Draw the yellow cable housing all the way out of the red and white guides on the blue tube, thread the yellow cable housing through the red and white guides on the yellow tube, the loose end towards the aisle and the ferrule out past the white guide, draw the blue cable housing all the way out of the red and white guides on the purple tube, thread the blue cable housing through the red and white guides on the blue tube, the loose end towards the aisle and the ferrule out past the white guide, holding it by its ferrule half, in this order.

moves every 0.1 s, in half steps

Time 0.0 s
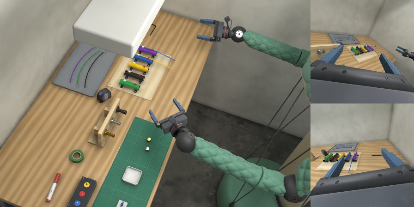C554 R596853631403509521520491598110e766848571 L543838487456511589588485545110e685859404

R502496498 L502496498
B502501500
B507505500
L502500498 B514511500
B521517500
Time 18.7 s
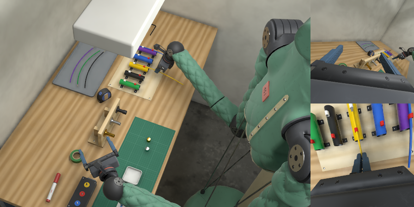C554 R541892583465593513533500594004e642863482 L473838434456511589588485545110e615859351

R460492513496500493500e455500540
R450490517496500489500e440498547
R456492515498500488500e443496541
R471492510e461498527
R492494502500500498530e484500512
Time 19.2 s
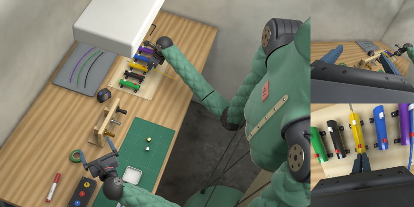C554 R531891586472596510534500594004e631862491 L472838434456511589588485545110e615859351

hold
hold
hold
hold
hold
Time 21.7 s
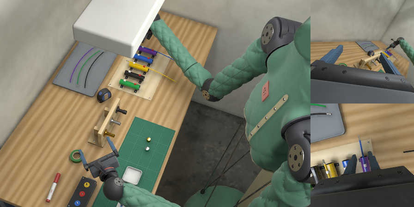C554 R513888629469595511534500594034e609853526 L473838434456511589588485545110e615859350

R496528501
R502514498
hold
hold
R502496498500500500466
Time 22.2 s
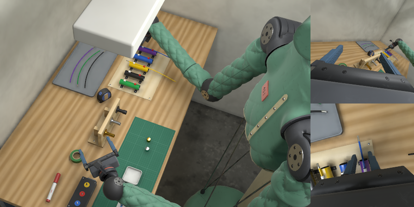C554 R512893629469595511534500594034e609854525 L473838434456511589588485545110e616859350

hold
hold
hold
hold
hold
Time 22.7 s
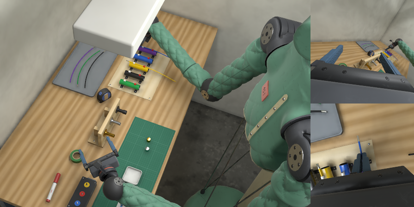C554 R512893629470595511534500594004e609853525 L473838434456511589588485545110e615859350

hold
hold
R475496507
R446494517e454476532
R424492526e436464544
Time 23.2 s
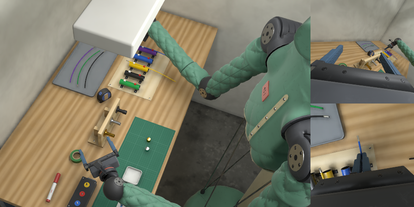C554 R507893631470595511534500594004e604851528 L473838434456511589588485545110e615859350

R413492533e424456549
R410492531e420450547
R410488531e418444548
R409484532e416438548
R407482532501502504500e415430551
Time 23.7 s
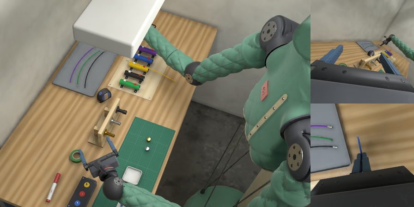C554 R483892640470595511534500594004e585839540 L473838434456511589588485545110e616859350

R406478530501500506500
R407470532503500505500
R420448527503500505500
R443428520503500505500
R473418508501500506500
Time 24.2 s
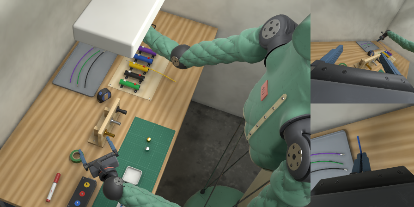C554 R461883648466593512534500594004e568823549 L473838435456511589588485545110e616859350

R496418499501500506500
R507448494
hold
hold
R500496500
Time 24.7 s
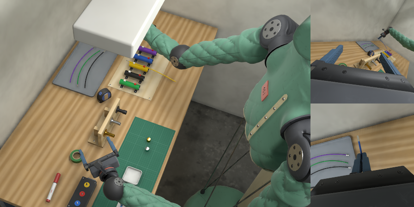C554 R460872648464592513534500594004e568823548 L473838434456511589588485545110e616859350

hold
hold
hold
hold
hold
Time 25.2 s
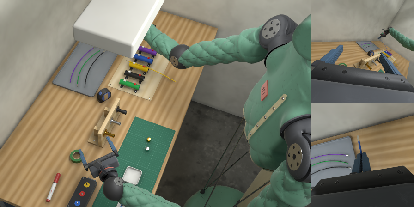C554 R460872648464592513534500594004e568823548 L473838434456511589588485545110e616859350

R502494498
hold
hold
hold
hold
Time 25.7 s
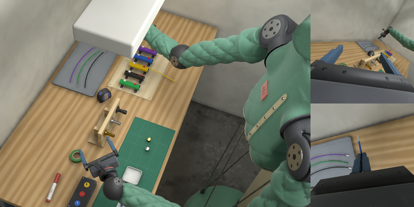C554 R460872648464592513534500594004e568823549 L473838434456511589588485545110e616859350

hold
hold
hold
hold
R507496494
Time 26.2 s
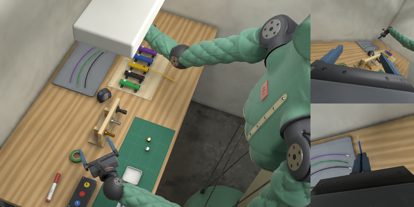C554 R460872648464592513534500594004e568823548 L473838434456511589588485545110e616859350

R533494481
R560496463e543548471
R583496448e562566456
R594496443e567566451
R596498441500500500500e567560447
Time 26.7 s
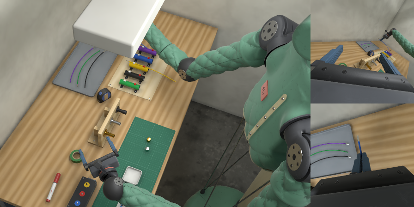C554 R473872640463592513534500594004e581837539 L473838434456511589588485545110e616860350

R598502441e569556447
R594506443e567550447
R599514444e570548446
R597516447e571542448
R597520447e572538446
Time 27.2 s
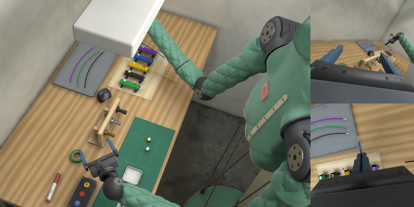C554 R501874624463592513534500594004e601852523 L473838434456511589588485545110e616859350

R597520447e572534444
R597520447e572530444
R597520447e574526444
R597520445e576524441
R597520445e576520441
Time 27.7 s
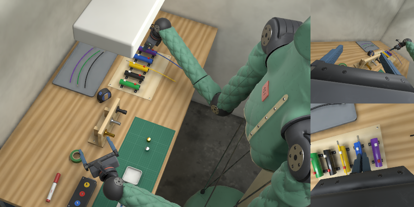C554 R523880611463592513534500594004e622860507 L473838434456511589588485545110e615859350

R595520447e574516442
R592524450e570510442
R583528456e564506446
R557532470e545502462
R533538483
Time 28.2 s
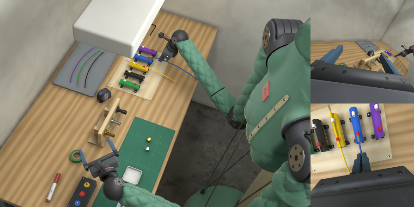C554 R547888599463592513534500594004e641863492 L473838434456511589588485545110e615859351

R513524493
hold
hold
R502496498
hold
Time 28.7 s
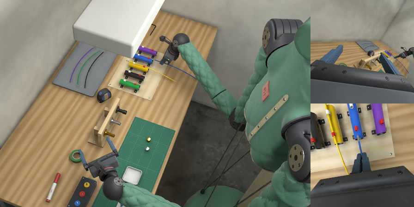C554 R548891598463592513534500594004e642863491 L473838434456511589588485545110e615859351

hold
R502498498
hold
hold
hold
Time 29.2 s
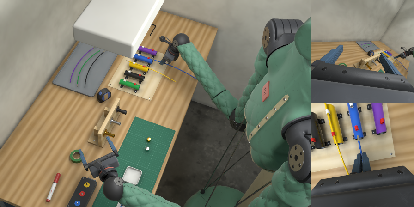C554 R548891598463592513534500594004e642863491 L473838434456511589588485545110e615859351

R495498503
R487498507
R485496507
R487496505
R488496502
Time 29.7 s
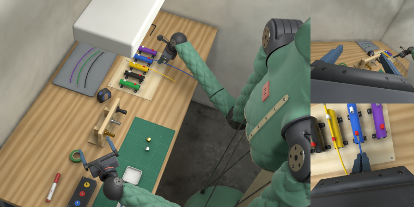C554 R545892600463592513534500594004e639863493 L473838434456511589588485545110e615859351

R488496502
hold
hold
hold
R481496506
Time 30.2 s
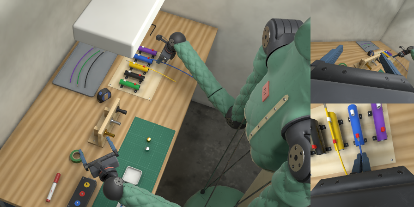C554 R544892600463592513534500594004e638863493 L473838434456511589588485545110e615859351

R464496512
R471496510
R492496502502500500524
hold
hold
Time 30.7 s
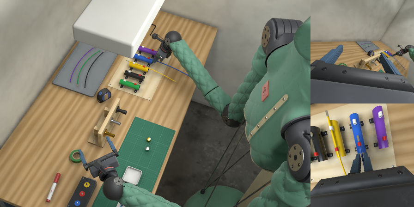C554 R538892602464592514534500594021e634862495 L473838434456511589588485545110e615859351

hold
hold
hold
R504498499e503500505
R521502492501500504500e519502494
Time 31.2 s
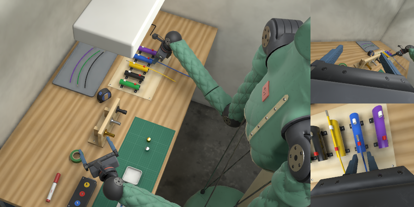C554 R539892602463592514534500594028e634862496 L473838434456511589588485545110e615859351

R542506485501500506500
R561512477502500508500
R564512476504500509500
R560514475504500509500
R551510481504500507500e544498468
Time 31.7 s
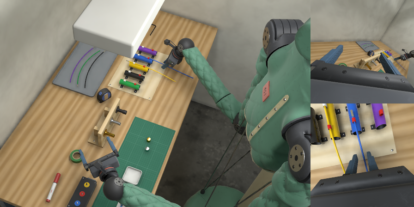C554 R553895596457589516534500594028e646863485 L473838434456511589588485545110e615859350

R530504489
R512500498
hold
R502498498
R502496498500500500472
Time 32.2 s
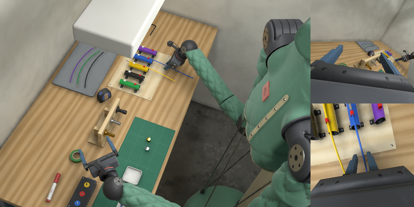C554 R556896596456588516534500594028e650863483 L473838434456511589588485545110e615859351

hold
hold
hold
hold
hold
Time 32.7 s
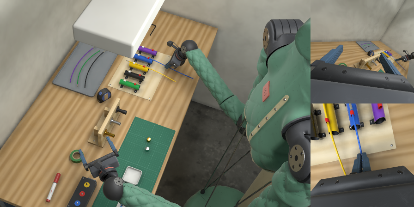C554 R556896596456588516534500594004e650863483 L473838434456511589588485545110e615859351

R500494498
R486484503496500493500
R473472508493500485500
R470472511495500485500
R475482509498500490500
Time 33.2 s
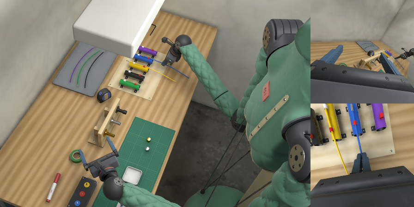C554 R550892597464592513534500594004e644863489 L473838434456511589588485545110e615859351

R481490508499500496500
R482492504
R490496500
hold
hold
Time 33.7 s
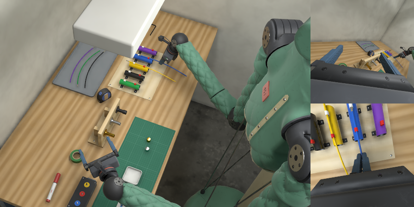C554 R547892599465593513534500594004e640863492 L473838434456511589588485545110e615859351

hold
hold
hold
R481494506499500496500e479498525
R460490513496500491500e458496542
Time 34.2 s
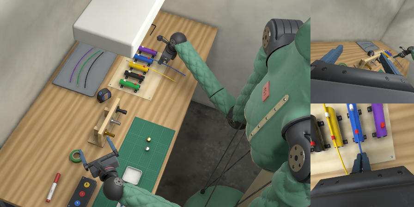C554 R544892599466593512534500594004e639863493 L473838434456511589588485545110e615859351

R450488517496500489500e445494548
R454492516496500489500e447494542
R473492510
R492492502500500498530
hold
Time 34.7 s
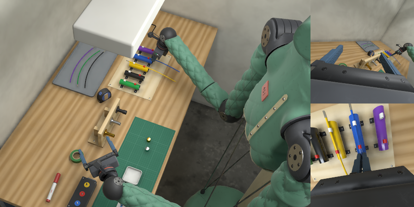C554 R537891602473596509534500594010e630862501 L473838434456511589588485545110e615859350

hold
hold
hold
hold
hold
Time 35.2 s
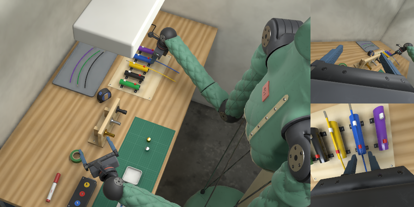C554 R537891602473596510534500594034e630862501 L473838434456511589588485545110e615859351

R507472496502500500526
R513446495
R523426491501500504500e503500504
R530420488501500506500e508502500
R538416486501500506500e512502498
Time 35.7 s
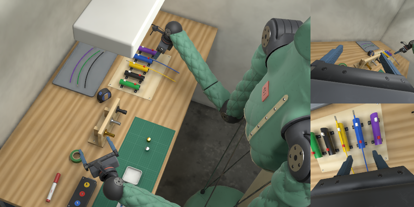C554 R542875601470595511534500594060e632862501 L473838434456511589588485545110e615859350

R538422486501500506500e511500496
R536430486503500505500e511500496
R530444488501500506500e507502496
R519464492501500504500
hold
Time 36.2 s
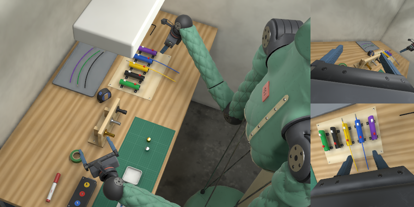C554 R549862598466593512534500594060e635862499 L473838434456511589588485545110e615859351

hold
hold
R502496498
hold
hold
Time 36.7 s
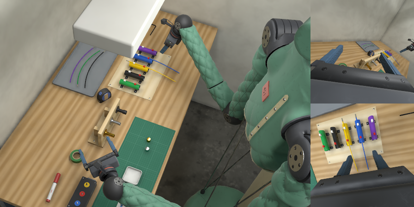C554 R548862598466593512534500594060e635862499 L473838434456511589588485545110e615859351

hold
hold
hold
hold
hold
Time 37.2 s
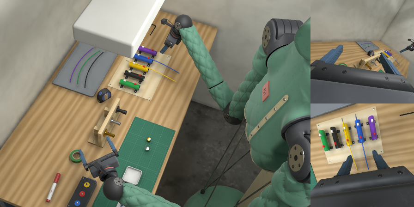C554 R548862598466593512534500594060e635862499 L473838434456511589588485545110e615859351

done
